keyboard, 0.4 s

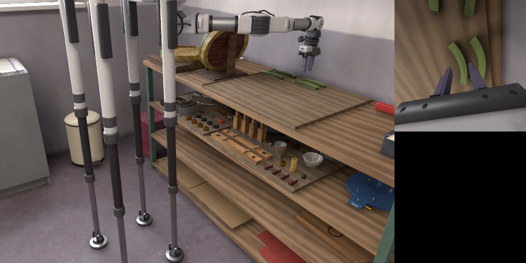R 561 451 1654, -1 100 1, 83 0 56, 36. Base. Camera 1365, 1 44 90, 100 -2 0

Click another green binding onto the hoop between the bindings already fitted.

> d2 f16 w1
